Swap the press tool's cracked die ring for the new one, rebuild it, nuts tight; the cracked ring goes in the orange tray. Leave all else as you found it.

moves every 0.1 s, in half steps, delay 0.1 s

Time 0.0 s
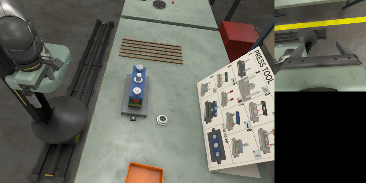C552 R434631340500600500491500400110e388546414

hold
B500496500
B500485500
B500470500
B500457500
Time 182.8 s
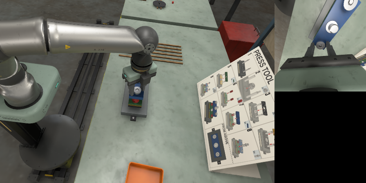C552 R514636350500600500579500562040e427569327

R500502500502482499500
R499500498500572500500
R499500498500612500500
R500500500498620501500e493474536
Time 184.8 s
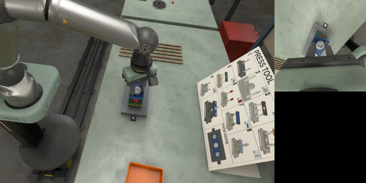C552 R514636350500600501407500464031e426558352

R499498498498618501500
R499498498500618500500
R499498498500618500500
R499498498498618501500
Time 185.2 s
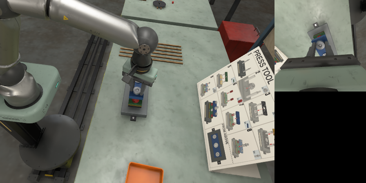C552 R514636350500600500414500550031e426558356

R499498498498618501500
R499498498500610500500e502500511
R499498498500568500500
hold
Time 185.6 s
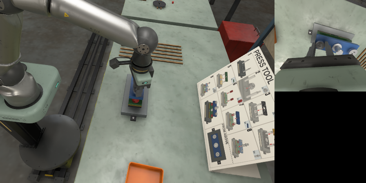C552 R514636350500600500484500599031e426557360

hold
R499498498500500500500
hold
R499498498500492500510
R499498498500450500509
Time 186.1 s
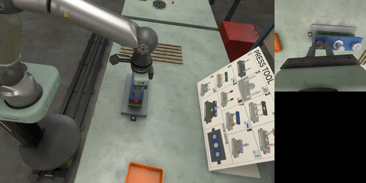C552 R514636350500600500494500600031e426557360

R499498498500404500500
R499502503500384500500
R501502502500382500500
R500502500500382500500
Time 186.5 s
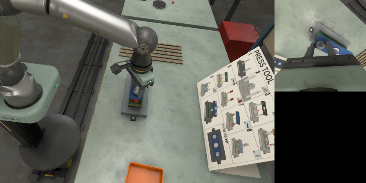C552 R514636350500600500439500579040e426557358

R500502500500382500500e499504475
R500500500500382500500
R500500500500382500500
R499500503500382500500
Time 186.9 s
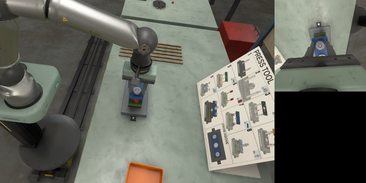C552 R514636350500600500401500490040e426558353

R500500500500382500500
R499500498500382500500e501506474
R500500500500384500500
R500500500500384500500
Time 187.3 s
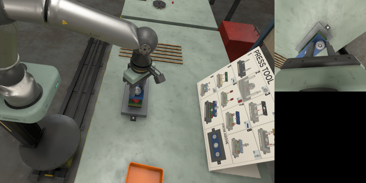C552 R514636350500600500437500422040e425559349

R501500502500382500500
R500500500500382500500e501510469
R499500498500382500500
R499500498500382500500
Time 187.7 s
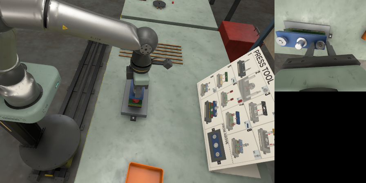C552 R514636350500600500521500402040e426561343

R501500502500384500500
R501500502500384500500e503516466
R500500500500382500500
R499500498500382500500
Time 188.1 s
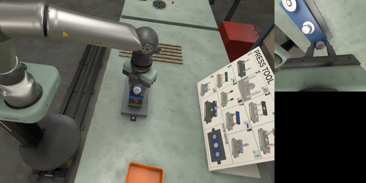C552 R514636350500600500590500456040e426563337

R500500500500384500500e504522463
R500502500500382500500
R502502499500382500500
R500500500500384500500e507528461
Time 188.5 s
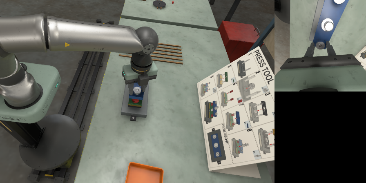C552 R514636350500600500585500553040e427569327

R500500500502400499460
R500500500502482499500
R500500500500570500500
R499500498498612501500
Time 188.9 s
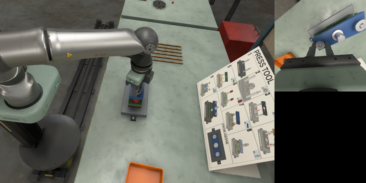C552 R514636350500600500552500585031e428572323

R500500500498620501500e493474536
R500500500500620500500
R500500500500618500500
R499500498500616500500
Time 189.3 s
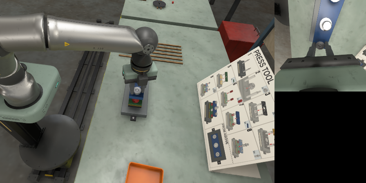C552 R514636350500600500599500515031e427566331

R499500498500616500500
R499500498498618501500e499488531
R500500500499618503500
R500500500500618500500
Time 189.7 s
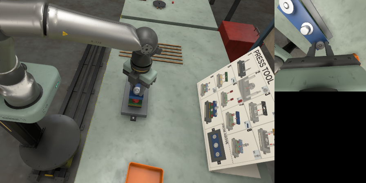C552 R514636350500600500573500432031e426562339

R500500500500618500500
R499500498500618500500
R499498498500618500500
R499498498500616500500e501496518
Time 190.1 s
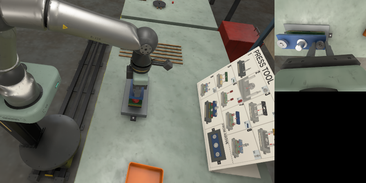C552 R514636350500600500492500400031e426560346

R500498500500616500500
R499498498500618500500
R499498498500618500500
R499498498500618500500
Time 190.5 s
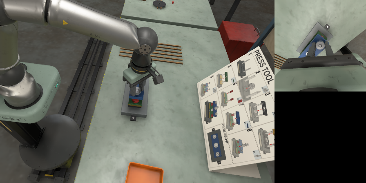C552 R514636350500600500417500444031e426559351

R499498498500618500500
R499498498500618500500
R499498498500618500500e501498513
R499498498500618500500
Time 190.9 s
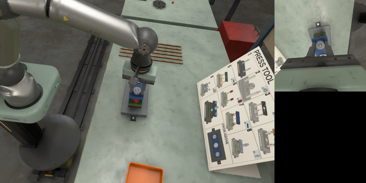C552 R514636350500600500405500530031e426558356

R499498498500618500500
R499498498500618500500
R499498498500610500500
R499498498500568500500
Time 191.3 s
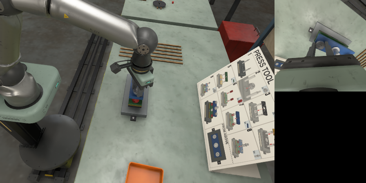C552 R514636350500600500464500593031e426557360

R499498498500524500500
hold
hold
R499498498500448500510
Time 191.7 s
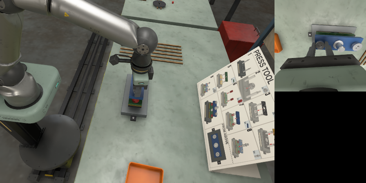C552 R514636350500600500494500600031e427557361

R499498498500398500509e499502478
R500500500500382500500
R500502500500382500500
R499502503500382500500
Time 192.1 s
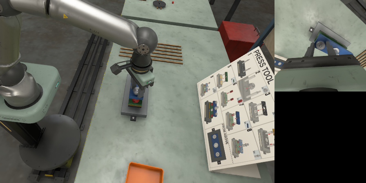C552 R514636350500600500430500572040e426558357

R500502500500382500500
R500500500500382500500
R500500500500382500500e499504475
R500500500500382500500
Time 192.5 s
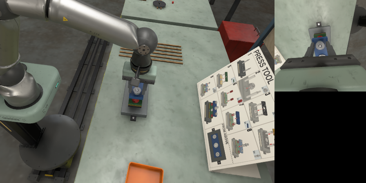C552 R514637350500600500400500501040e426558354

R500500500498384501500
R499500503498384501500
R500500500501382502500
R501500497501382502500e501508469
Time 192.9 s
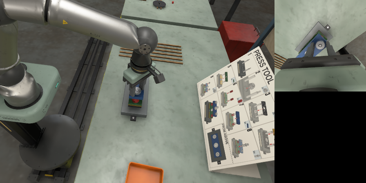C552 R514637350500600500446500416040e426559349

R500500500500382500500
R500500500500382500500
R500500500500382500500
R500500500500382500500e500514465
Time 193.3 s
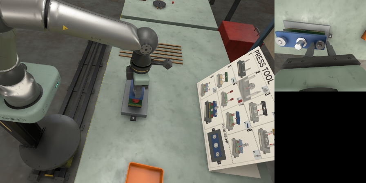C552 R514636350500600500521500402040e426560344

R498500501500382500500
R500500500500384500500
R500500500500384500500
R502502499500382500500
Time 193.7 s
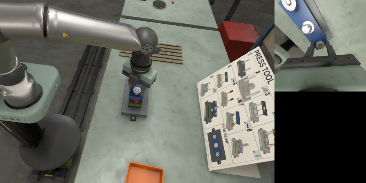C552 R514636350500600500590500456040e426563337

R500502500500382500500e506524459
R500500500500382500500
R499500498500400500460
R500500500500482500500
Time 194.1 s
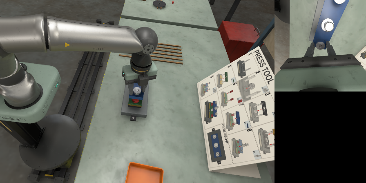C552 R514636350500600500590500543040e427568329

R501500502500570500500
R500500500500612500500e496478533
R500500500500620500500
R499500498500620500500
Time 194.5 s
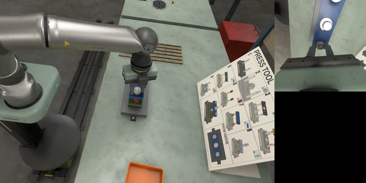C552 R514637350500600500599500516031e427566331

R499500498500618500500
R499500498500618500500
R500500500500618500500e498490529
R500500500500618500500
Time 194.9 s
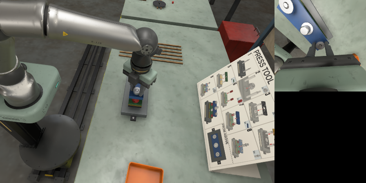C552 R514637350500600500573500432031e426562340

R499498498500618500500
R499498498501618502500
R499498498501618502500
R499498498500618500500e502494520
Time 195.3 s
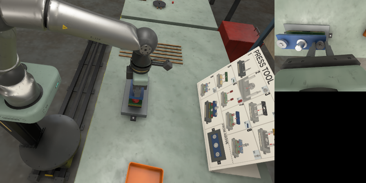C552 R514637350500600500492500400031e426560346

R499498498500618500500
R499498498500618500500
R499498498500618500500
R499498498500618500500
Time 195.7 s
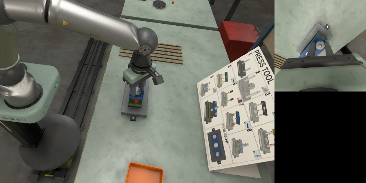C552 R514637350500600500417500444031e426559351

R499498498500618500500
R499498498500616500500e502498515
R499498498498616501500
R499498498500618500500
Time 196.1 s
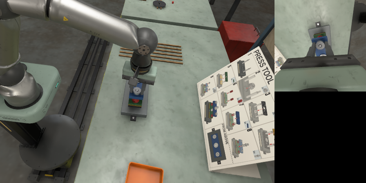C552 R514637350500600500405500530031e426558355

R499498498500618500500
R499498498501618502500
R499498498501610502500
R499498498500568500500
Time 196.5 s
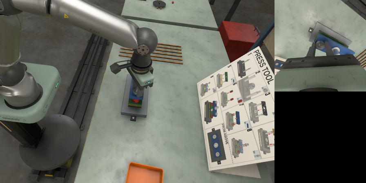C552 R514637350500600500464500593031e427557360

R499498498500524500500
hold
hold
R499498498500450500510e498500485
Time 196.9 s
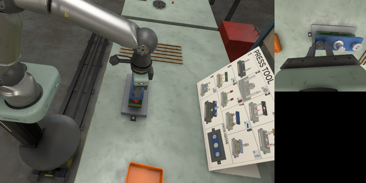C552 R514637350500600500494500600031e427557361

R499498498500400500500
R500500500500382500500
R499502503498380501500
R500502500500382500500
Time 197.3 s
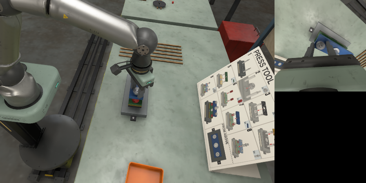C552 R514637350500600500439500579041e426557358

R500502500500382500500e500504477
R500500500500382500500
R500500500500382500500
R501500502500382500500
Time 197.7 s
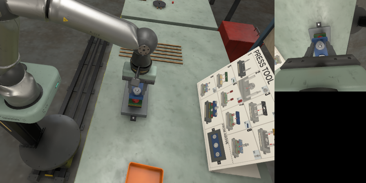C552 R514637350500600500401500490041e426558353

R500500500500384500500
R500500500500382500500e500506472
R500500500500382500500
R499500498500382500500
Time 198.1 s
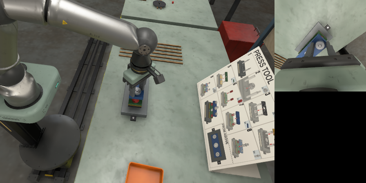C552 R514637350500600500437500422041e426559349

R498500501498384501500
R500500500498384501500
R502500499500382500500e501512467
R500500500500382500500
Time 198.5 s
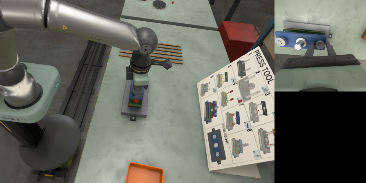C552 R514637350500600500532500405041e426561342

R500500500500382500500
R501500502500382500500
R502502499500384500500e506520462
R500500500500382500500
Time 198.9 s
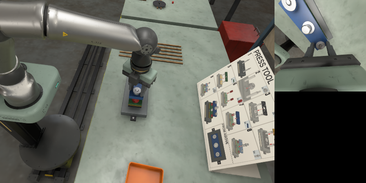C552 R514637350500600500590500456041e426563337

R499500498500382500500
R500500500500382500500
R500500500500400500460e508524465
R500500500500484500500
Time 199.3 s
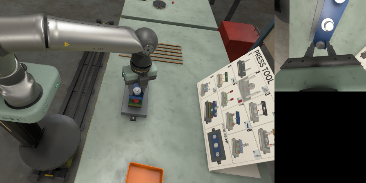C552 R514637350500600500590500543041e427568329

R497502499500570500500
R498502501500610500500
R498502501500620500500
R498500501500622500500e497482534
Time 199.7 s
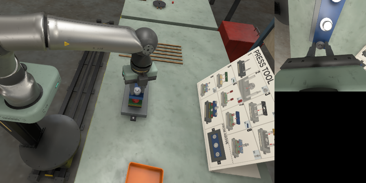C552 R514637350500600500599500517031e426566332

R500500500501620502500
R500500500501620502500
R500500500499618503500
R500500500501618502500
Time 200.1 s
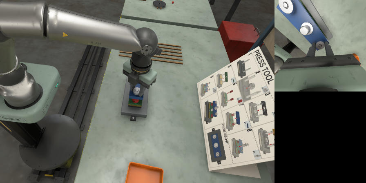C552 R514637350500600500573500432031e426562339

R500500500500618500500
R500500500500618500500e500492521
R500500500500616500500
R500500500500616500500
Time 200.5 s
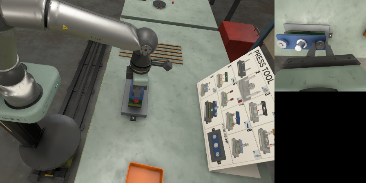C552 R514637350500600500481500402031e426560347

R499500498500618500500
R499500498500618500500
R499500498500618500500
R499500498500620500500
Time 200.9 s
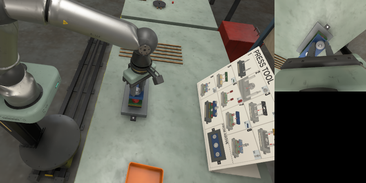C552 R514637350500600500418500443031e426559351

R499500498500618500500e501498513
R499500498500620500500
R500500500500620500500
R498500501500620500500
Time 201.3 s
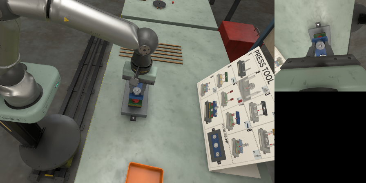C552 R514637350500600500404500529031e426558355

R500500500500620500500
R500500500500620500500
R500500500500612500500
R500500500500570500500
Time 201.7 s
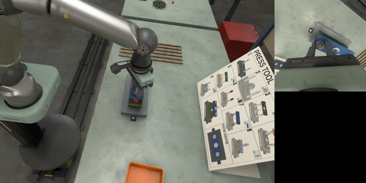C552 R514637350500600500463500593032e427558360

R500500500500526500500
hold
hold
R500500500500450500510e498500485
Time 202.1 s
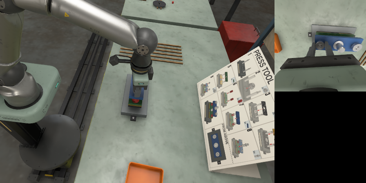C552 R514637350500600500493500600031e427557361

R500500500500400500509
R499500498500384500500
R500500500500382500500
R500502500500384500500
